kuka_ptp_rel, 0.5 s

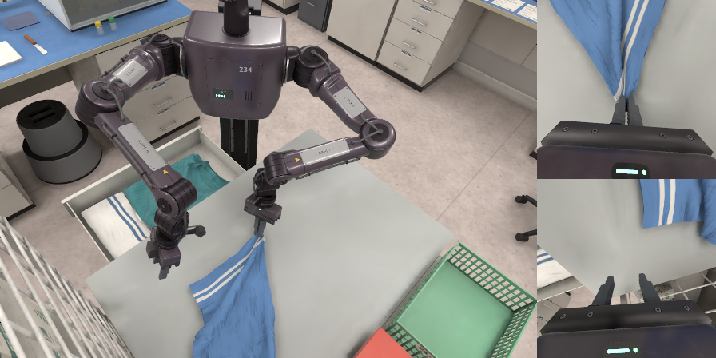R joints 102 17 -122 76 -71 -2 30, 601 -169 882, 22 -26 -94, 87 50 7, 44. L joints 77 41 -101 117 -65 -36 128, 434 105 816, 35 -8 -93, -50 -86 -12, 4. Torso joints 709. Base. Camera 985 83 1816, -61 4 -79, -3 100 7

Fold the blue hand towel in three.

R: PTP_REL {A1 -3.57, A2 -5.37, A3 1.24, A4 -6.44, A5 1.13, A6 1.74, A7 -0.74}
L: PTP_REL {A1 -0.07, A2 -0.11, A3 -0.02, A4 -0.12, A5 0.07, A6 -0.04, A7 -0.04}
L: GRIP(0.0)
